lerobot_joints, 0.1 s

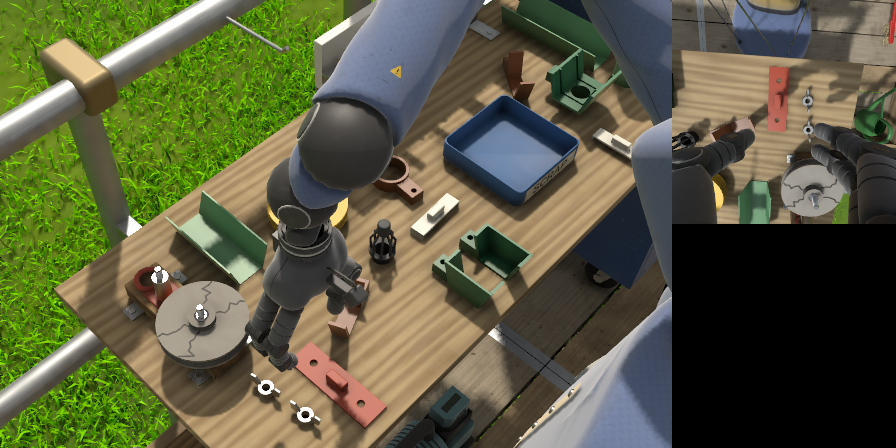R joints 127 8 -97 127 -65 27 119, 450 138 132, 0 1 -100, -7 100 1, 75, tips 0 -50 176, 15 48 178, -15 48 178. Torso joints 443. Camera 2 493 1066, 46 -41 -79, -67 -75 0
{"j1.pos": 126.9, "j2.pos": 7.7, "j3.pos": -97.0, "j4.pos": 127.0, "j5.pos": -65.2, "j6.pos": 27.2, "j7.pos": 119.1, "grip.pos": 49, "thumb_x.pos": 0.0, "thumb_y.pos": -49.6, "thumb_z.pos": 176.4, "index_x.pos": 15.2, "index_y.pos": 48.0, "index_z.pos": 177.9, "middle_x.pos": -15.2, "middle_y.pos": 48.1, "middle_z.pos": 177.9, "t1.pos": 442.7}

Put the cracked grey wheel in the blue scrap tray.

{"j1.pos": 126.8, "j2.pos": 7.3, "j3.pos": -97.5, "j4.pos": 125.1, "j5.pos": -65.7, "j6.pos": 27.5, "j7.pos": 117.3, "grip.pos": 55, "thumb_x.pos": 0.0, "thumb_y.pos": -55.6, "thumb_z.pos": 176.4, "index_x.pos": 15.2, "index_y.pos": 54.0, "index_z.pos": 177.9, "middle_x.pos": -15.2, "middle_y.pos": 54.1, "middle_z.pos": 177.9, "t1.pos": 442.7}
